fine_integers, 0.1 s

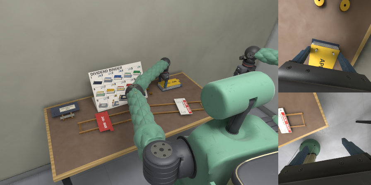R 550 -527 288, 0 0 -100, 0 -100 0, 110. L 971 -156 44, 0 0 -100, 99 13 0, 89. Base. Camera -267 434 996, 75 -23 -61, -28 -96 2
54961,-52733,28802,-31398,-4,29,11000,97052,-15581,4445,-20729,-23600,36,8948,0,0,0

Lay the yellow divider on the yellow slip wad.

54963,-52735,28790,-31407,-2,35,11000,97090,-15696,3864,-20715,-23584,37,10148,-1,-5,1
